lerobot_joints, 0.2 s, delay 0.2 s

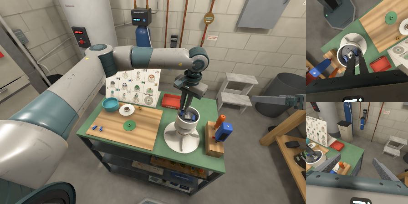R joints 28 50 4 125 -113 87 15, 611 -363 345, 69 35 -63, 37 -92 -11, 128. L joints 89 13 -88 96 -91 92 -123, 568 -32 240, 0 0 -100, 46 89 0, 13. Torso joints 818. Base. Camera 134 17 705, 68 17 -72, 24 -97 0
{"right_j1.pos": 27.8, "right_j2.pos": 50.4, "right_j3.pos": 3.5, "right_j4.pos": 125.3, "right_j5.pos": -112.7, "right_j6.pos": 87.4, "right_j7.pos": 15.1, "right_grip.pos": 100, "left_j1.pos": 89.2, "left_j2.pos": 12.5, "left_j3.pos": -87.7, "left_j4.pos": 96.5, "left_j5.pos": -90.7, "left_j6.pos": 92.1, "left_j7.pos": -123.4, "left_grip.pos": 10, "t1.pos": 818.1, "forward.pos": 0.0, "left.pos": 0.0, "turn_left.pos": 0.0}

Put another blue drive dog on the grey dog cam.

{"right_j1.pos": 27.8, "right_j2.pos": 50.4, "right_j3.pos": 3.5, "right_j4.pos": 125.3, "right_j5.pos": -112.7, "right_j6.pos": 87.4, "right_j7.pos": 15.1, "right_grip.pos": 100, "left_j1.pos": 87.6, "left_j2.pos": 12.5, "left_j3.pos": -88.8, "left_j4.pos": 96.4, "left_j5.pos": -92.3, "left_j6.pos": 91.0, "left_j7.pos": -124.0, "left_grip.pos": 0, "t1.pos": 818.1, "forward.pos": 0.1, "left.pos": -0.1, "turn_left.pos": 0.0}
